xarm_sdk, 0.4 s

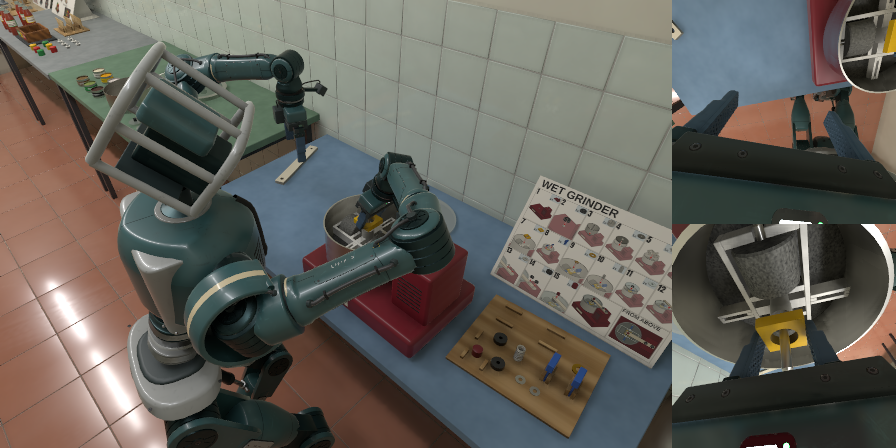R 451 33 220, -8 38 -92, -98 -21 -1, 51. L 360 249 353, -1 0 -100, -18 -98 0, 110. Base. Camera -25 -708 952, 35 68 -65, 87 -48 -4
right.set_servo_cartesian([451.3, 33.2, 219.7, -179.7, 23.1, -77.5])
right.set_gripper_position(395)
left.set_servo_cartesian([359.8, 248.8, 353.0, -179.9, 0.4, -10.3])
left.set_gripper_position(850)
base.move(0.0, 0.0, 0.0)

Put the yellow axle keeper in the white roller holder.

right.set_servo_cartesian([451.3, 33.5, 196.9, -179.6, 23.0, -77.8])
right.set_gripper_position(322)
left.set_servo_cartesian([359.7, 249.0, 353.3, -179.9, 0.4, -10.3])
